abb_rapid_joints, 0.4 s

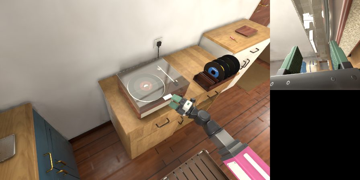R joints 1 92 9 49 86 -22 4, 708 58 142, 93 37 1, 1 0 -100, 63. Camera 401 499 828, 56 -31 -77, -49 -87 0
MoveAbsJ [0.8,92.0,9.4,48.8,86.5,-22.3,3.8], vmax, fine, tool0;
g_MoveTo 62.5;

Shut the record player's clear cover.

MoveAbsJ [2.5,94.4,2.5,17.4,81.3,-24.2,9.5], vmax, fine, tool0;
g_MoveTo 69.5;
